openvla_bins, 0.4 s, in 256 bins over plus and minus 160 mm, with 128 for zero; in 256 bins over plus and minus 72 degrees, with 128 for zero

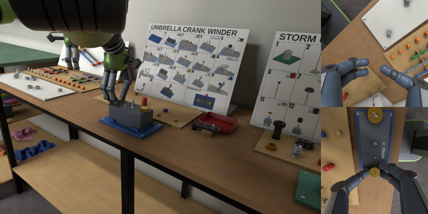R -129 -28 669, -5 93 35, -49 29 -82, 22, tips 0 -20 145, 12 18 146, -12 19 146. L -326 -145 839, -5 93 36, -20 -37 91, 22, tips 0 20 130, 12 -19 131, -12 -19 130. Base. Camera 302, 5 -93 -37

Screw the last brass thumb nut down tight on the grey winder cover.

128 128 129 129 100 118 42 128 128 128 128 128 128 128 128 128 128 128 128 128 128 128 44 128 128 128 128 128 128 128 128 128 128 128 128
